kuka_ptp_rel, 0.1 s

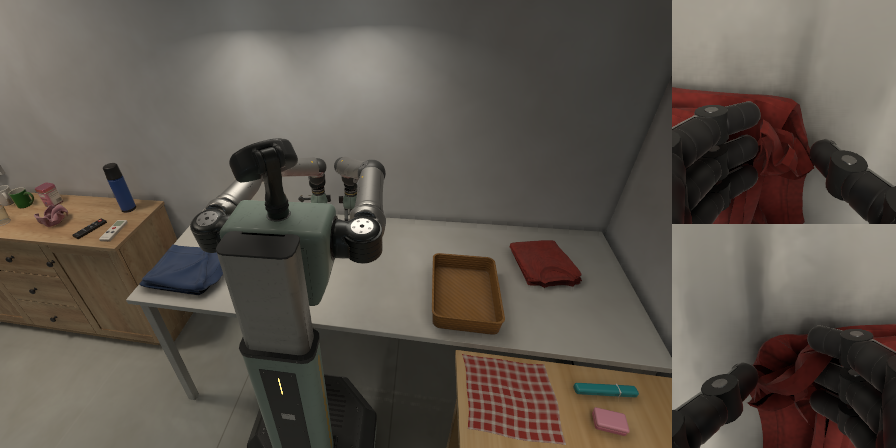R joints 98 2 -128 50 -65 29 -43, 676 -103 47, 0 0 -100, -100 -8 0, 32, tips 0 -26 145, 23 24 147, 0 24 147, -23 24 146. L joints 100 -4 -133 51 -59 35 -25, 669 45 52, 0 -1 -100, 100 6 0, 33, tips 0 26 145, 23 -24 146, 0 -24 146, -23 -24 147. Torso joints 675. Base. Camera -805 -363 1108, 79 18 -58, 18 -98 -7

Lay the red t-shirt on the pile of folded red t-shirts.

R: PTP_REL {A1 0.44, A2 0.23, A3 0.28, A4 0.40, A5 0.57, A6 -0.94, A7 0.30}
R: GRIP(32.1)
L: PTP_REL {A1 0.04, A2 1.30, A3 2.39, A4 0.80, A5 -0.78, A6 -2.72, A7 -0.88}
